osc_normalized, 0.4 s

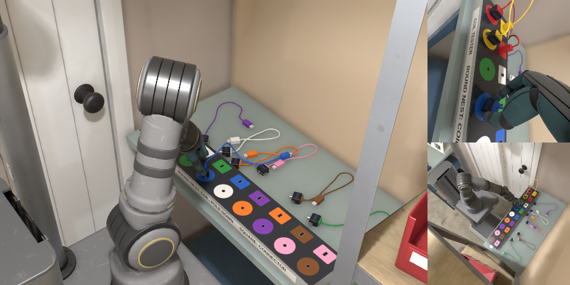R 350 213 923, 19 -32 -93, 69 72 -11, 12, tips 13 22 104, 12 56 105, 6 37 56. Base. Camera -248 -572 1838, 48 60 -65, 79 -62 1

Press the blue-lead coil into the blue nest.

[0.001, 0.002, 0.002, 0.010, 0.016, -0.004, 1.00, 0.002, 0.012, -0.003, 0.003, -0.016, -0.002, 0.000, 0.002, -0.008, 0.000, 0.000, 0.000]
